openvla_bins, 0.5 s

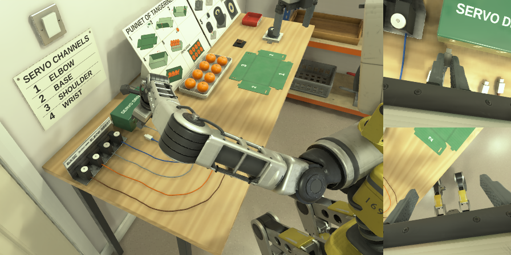R 322 -323 895, 4 69 72, 89 -35 29, 110. L -170 -16 954, -35 50 79, 45 -65 61, 13. Base. Camera 711, -4 -69 -72

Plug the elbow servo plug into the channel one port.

128 128 128 128 128 128 255 116 124 133 129 129 128 1 128 128 128
